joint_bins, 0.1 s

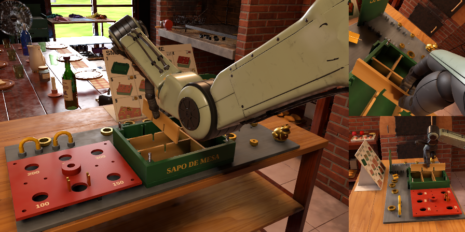R joints -18 46 64 -35 -109 82, 744 99 167, -1 7 -100, 24 -97 -7, 0, tips 19 47 148, 30 67 150, 8 67 150, -13 52 68. Torso joints 789. Base. Camera -84 308 522, 88 -27 -39, -28 -96 3

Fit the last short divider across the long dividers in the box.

128 126 132 127 126 127 0 128 128 128 128 128 128 128 128 128 128 128 128 128 128 128 128
